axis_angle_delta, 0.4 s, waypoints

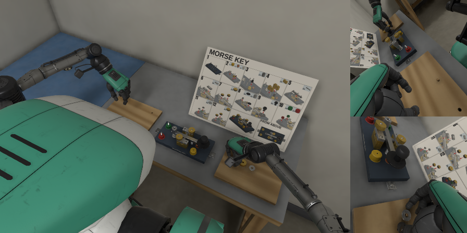R 484 -200 29, 1 0 -100, 69 72 0, 16, tips 16 25 125, 15 69 125, 7 43 74, -10 40 66, -21 39 59. L 501 301 93, 0 0 -100, 6 100 0, 15, tips 15 -25 124, 15 -68 126, 6 -43 74, -10 -40 66, -21 -39 59. Base. Camera -45 -220 849, 58 28 -77, 44 -90 1

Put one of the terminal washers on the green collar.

right position: 0.0 0.0 0.0; gripper: 0.0; thumb: -0.1 0.9 0.0; index: 0.1 -0.9 0.1; middle: 0.0 0.0 0.0; ring: 0.0 0.0 -0.1; little: 0.0 0.0 0.0
left position: 0.0 0.0 0.0; gripper: 1.5; thumb: 0.0 0.0 0.0; index: 0.0 0.0 0.0; middle: 0.0 0.0 0.0; ring: 0.0 0.0 -0.1; little: 0.0 0.0 0.0
base: 0.0 0.0 0.0
